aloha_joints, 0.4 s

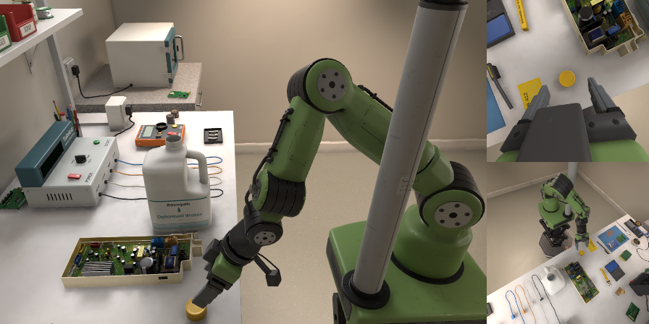R joints -74 48 43 119 42 -11 18, -1 462 95, 12 49 -86, 97 -24 -1, 76. Torso joints 272. Camera -513 407 727, 84 -3 -54, -4 -100 0
[-1.286, 0.840, 0.757, 2.082, 0.727, -0.184, 0.312, 0.81, 0.272]

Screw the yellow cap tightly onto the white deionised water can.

[-1.272, 0.890, 0.736, 2.095, 0.680, -0.310, 0.193, 0.81, 0.272]
